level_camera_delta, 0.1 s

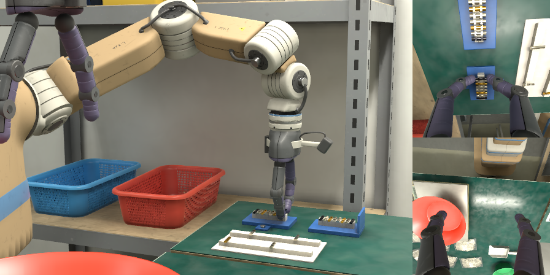R -150 80 612, 0 100 0, 36 0 93, 126, tips 0 -74 146, 0 74 147. L 141 323 1150, 0 100 1, -39 0 -92, 20, tips 0 18 146, 0 -18 147. Base. Camera 355, 0 16 99, 100 1 0

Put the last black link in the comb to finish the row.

R500500500500500500500i500500500 L500505500500500500485t500495499i500508498
